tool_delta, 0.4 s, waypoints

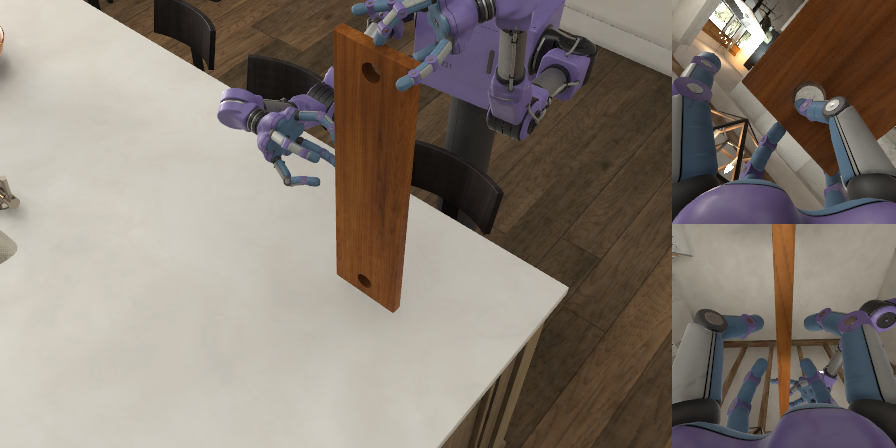R -29 1230 1268, 77 0 -64, 44 -72 53, 84, tips 0 -52 179, 51 0 179, 0 52 179, -51 0 179. L 79 858 1179, -93 21 -30, 20 98 7, 24, tips 0 34 183, 115 0 177, 0 -10 171, -115 0 177. Camera 1664, 0 75 66, 100 0 0

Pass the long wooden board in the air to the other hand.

R499502571500500500501t500500500i500500500m500500500r500500500 L501496498500500500485t500466482i500500500m500514490r500500500
